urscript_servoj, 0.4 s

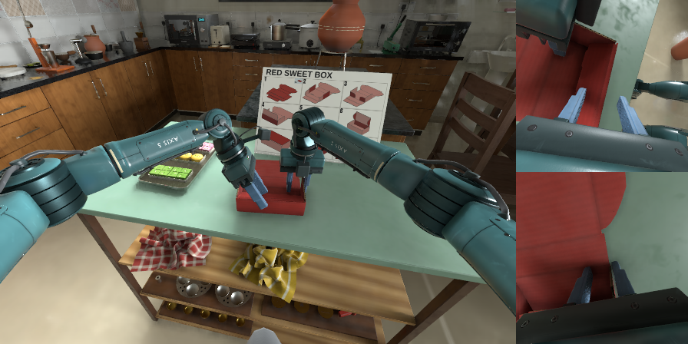R joints 77 10 -72 49 -110 91 37, 611 -100 14, 4 2 -100, -2 -100 -2, 34. L joints 80 20 -81 68 -72 76 -44, 526 1 58, -17 -51 -84, -98 2 18, 54. Torso joints 303. Base. Camera 115 2 445, 80 2 -60, 2 -100 0
servoj([1.3379, 0.1799, -1.2542, 0.8570, -1.9267, 1.5821, 0.6511]) # right
rq_move(177) # right
servoj([1.3922, 0.3456, -1.4128, 1.1918, -1.2596, 1.3259, -0.7676]) # left
rq_move(129) # left
set_torso([0.303])
set_base([0.000, 0.000, 0.0000])

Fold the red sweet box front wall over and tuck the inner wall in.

servoj([1.3301, 0.1733, -1.2631, 0.8463, -1.9305, 1.5812, 0.6462]) # right
servoj([1.3846, 0.3327, -1.4181, 1.1688, -1.2534, 1.3395, -0.7756]) # left
set_base([0.000, 0.000, -0.0001])
